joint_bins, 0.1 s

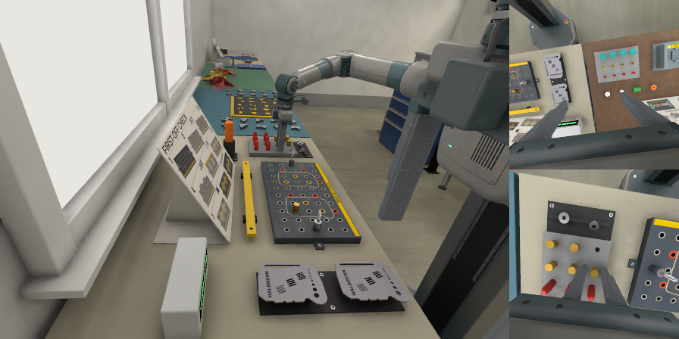R joints 95 69 -106 107 -91 79 -142, 538 -451 18, 0 0 -100, 0 100 0, 35. L joints 123 58 -101 92 108 -107 35, 570 430 313, 0 0 -100, 0 100 0, 128. Torso joints 687. Base. Camera 746 581 485, -9 -87 -49, -100 7 6

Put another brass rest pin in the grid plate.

128 128 128 128 128 128 127 0 128 128 128 128 128 128 128 255 128 128 128 128
